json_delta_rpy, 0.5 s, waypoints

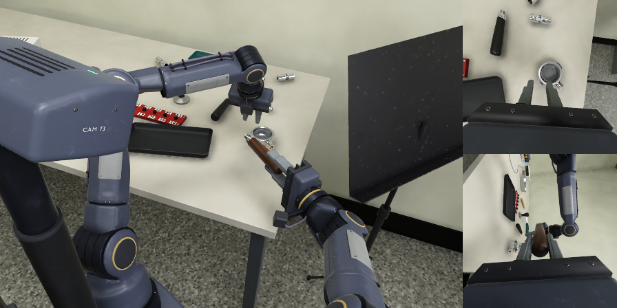R 434 111 184, 6 100 0, 0 0 100, 29. L 564 352 107, 29 22 -93, 61 -79 0, 26. Base. Camera -17 -348 761, 45 60 -66, 83 -56 4

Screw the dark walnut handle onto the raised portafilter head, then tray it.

{"right": {"position": {"x": 0.0, "y": 0.4, "z": -0.1}, "rotation": {"roll": 0.1, "pitch": 0.0, "yaw": 0.0}, "grip": 0.00}, "left": {"position": {"x": 26.7, "y": 20.1, "z": -81.1}, "rotation": {"roll": 0.2, "pitch": -0.4, "yaw": 0.0}}}
